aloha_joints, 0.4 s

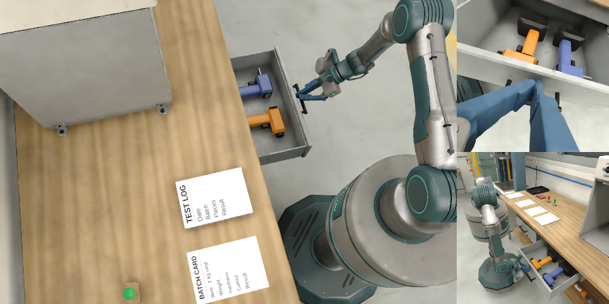R joints 57 75 91 67 50 17, 445 -322 92, 51 50 -70, 70 -71 0, 0. Torso joints 236. Camera 344 411 1332, 16 -31 -94, -86 -52 2
[0.996, 1.314, 1.592, 1.164, 0.867, 0.302, 0.00, 0.236]

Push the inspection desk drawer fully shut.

[0.839, 1.306, 1.627, 1.330, 0.830, 0.282, 0.00, 0.236]
